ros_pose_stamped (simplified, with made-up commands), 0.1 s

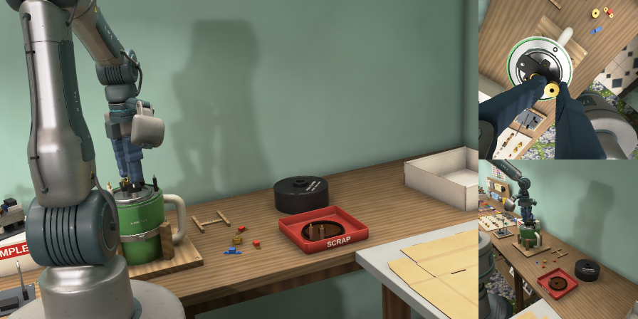R 409 23 230, -1 0 -100, -67 -74 1, 22. Camera -866 -457 681, 93 17 -31, 15 -98 -10
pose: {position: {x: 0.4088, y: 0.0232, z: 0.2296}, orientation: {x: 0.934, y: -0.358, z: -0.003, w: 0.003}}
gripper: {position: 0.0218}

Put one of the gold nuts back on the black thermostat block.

pose: {position: {x: 0.4090, y: 0.0237, z: 0.2275}, orientation: {x: 0.934, y: -0.356, z: -0.003, w: 0.003}}
gripper: {position: 0.0002}
